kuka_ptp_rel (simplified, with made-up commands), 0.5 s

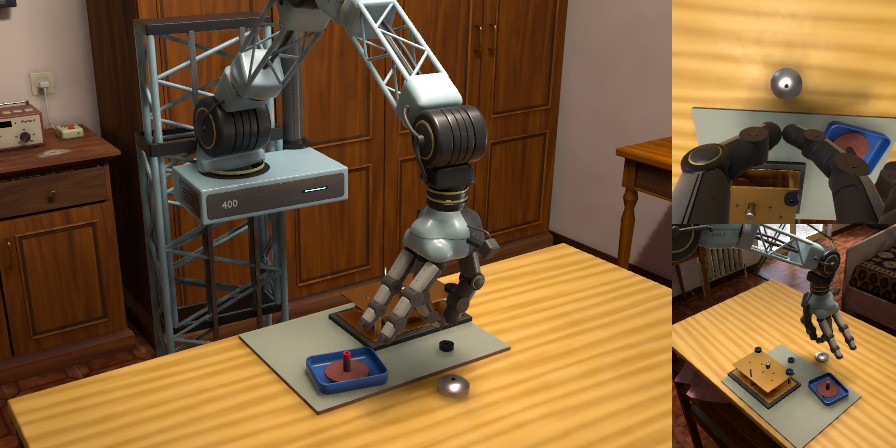R joints -9 43 -10 77 9 61 83, 851 34 119, 0 1 -100, 6 -100 -1, 0, tips 0 -15 175, 30 124 157, 0 8 178, -30 119 162. Torso joints 469. Camera 1799 -636 699, -83 43 -35, 46 89 -1

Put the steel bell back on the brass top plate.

PTP_REL {A1 0.41, A2 3.28, A3 0.19, A4 -3.06, A5 0.35, A6 -0.22, A7 -0.06}
GRIP(37.1)
SET_thumb({thumb_x 0.0, thumb_y -19.7, thumb_z 0.0})
SET_middle({middle_x 0.0, middle_y 24.1, middle_z 0.0})
